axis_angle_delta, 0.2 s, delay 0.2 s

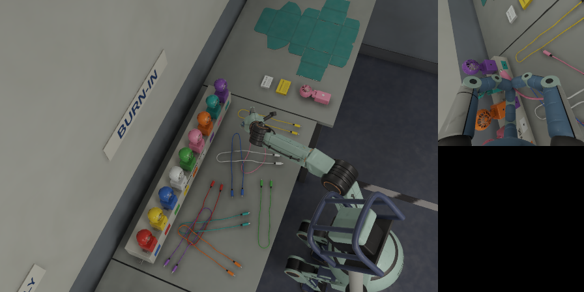R 555 -269 211, 39 -64 -66, -26 61 -75, 1, tips 0 -6 130, 9 4 133, -9 4 133. Base. Camera 211 709 1868, 22 -42 -88, -92 -40 -4

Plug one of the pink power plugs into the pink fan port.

position: -0.8 4.1 9.1; rotation: -0.50 -0.32 0.81 14.8; gripper: 0.0; thumb: 0.0 0.5 -0.3; index: -1.3 -0.7 -1.1; middle: 1.3 -0.6 -1.0
